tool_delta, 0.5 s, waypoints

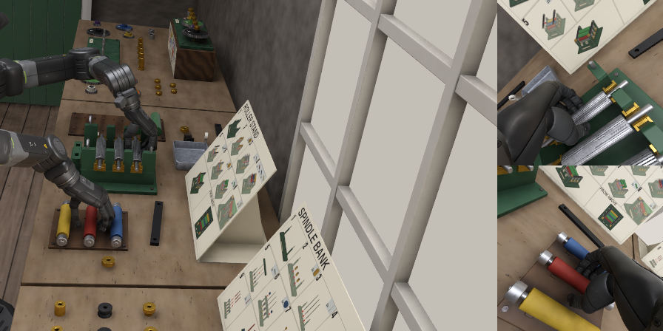R -255 895 1360, 0 100 0, 97 0 23, 39, tips 15 19 125, 21 72 126, 4 73 126, -12 73 122, -28 76 109. L -196 850 1682, -20 98 -4, -98 -21 -7, 21, tips 15 -29 124, 21 -66 125, 4 -65 125, -13 -64 122, -28 -63 109. Base. Camera 918, 7 45 89, 99 -15 0

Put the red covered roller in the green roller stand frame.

R500499501500500500468t501521497i499484497m501488499r500488499l500485500 L500500500500500500509t500505500i500495500m500495500r500495500l500495500 B500500500
